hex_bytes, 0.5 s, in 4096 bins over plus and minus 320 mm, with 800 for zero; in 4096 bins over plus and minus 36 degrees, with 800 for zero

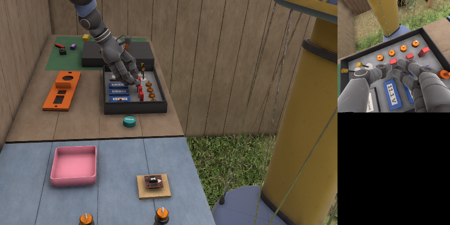R -90 544 1119, 57 82 4, -21 19 -96, 5, tips 0 -16 176, 15 18 178, -15 6 177. Base. Camera 1412, 4 52 85, 100 -7 0

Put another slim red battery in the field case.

7FE804805800800800FFF800800800800800800800800800800800800
